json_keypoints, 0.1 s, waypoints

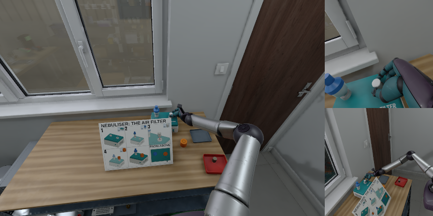R 798 -15 982, 42 67 -61, 85 -53 1, 11, tips 15 28 125, 16 62 125, 7 45 63, -10 43 56, -22 41 51. Base. Camera 28 143 1694, 76 -9 -64, -11 -99 0
{"arm": {"points": [746.6, -95.2, 1054.9, 784.5, -6.8, 981.5, 810.7, -23.2, 981.8], "thumb": [14.9, 27.6, 124.7], "index": [15.5, 62.0, 125.4], "middle": [6.8, 45.0, 62.9], "ring": [-9.9, 43.0, 55.6], "little": [-21.7, 41.5, 51.1]}, "base": [0.0, 0.0, 0.000]}

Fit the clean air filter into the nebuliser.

{"arm": {"points": [746.4, -95.1, 1049.0, 789.3, -9.8, 975.6, 806.2, -20.5, 975.8], "thumb": [15.9, 39.7, 121.7], "index": [17.4, 50.0, 121.5], "middle": [6.8, 45.1, 63.1], "ring": [-10.2, 42.5, 55.6], "little": [-21.3, 41.5, 51.1]}, "base": [0.2, -0.1, 0.000]}
